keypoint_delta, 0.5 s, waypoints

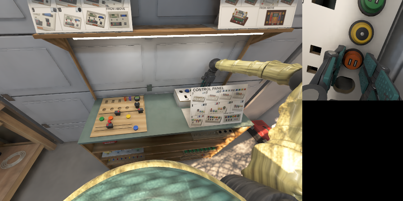R 498 574 764, -1 100 0, -11 0 99, 39. Base. Head -10 44. Camera 1519, 0 69 72, 100 0 0

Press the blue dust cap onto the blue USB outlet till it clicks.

R482481495502500501502500501 B500500500
